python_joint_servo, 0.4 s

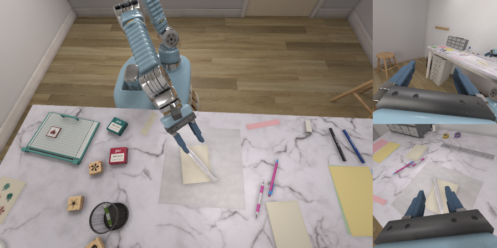R joints 73 -38 9 116 17 36 153, 258 -559 124, 50 -58 -64, -76 -65 0, 50. L joints 31 -28 -9 118 67 84 77, 342 293 203, 68 -73 -7, -74 -68 -2, 94. Torso joints 244. Camera 270 -743 651, -7 43 -90, 100 7 -4
right.servo_j([1.267, -0.657, 0.157, 2.026, 0.305, 0.620, 2.673])
right.gripper.move(0.050)
left.servo_j([0.535, -0.487, -0.161, 2.057, 1.171, 1.460, 1.336])
left.gripper.move(0.094)
torso.move(0.244)

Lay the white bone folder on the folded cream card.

right.servo_j([1.270, -0.678, 0.150, 2.008, 0.302, 0.661, 2.677])
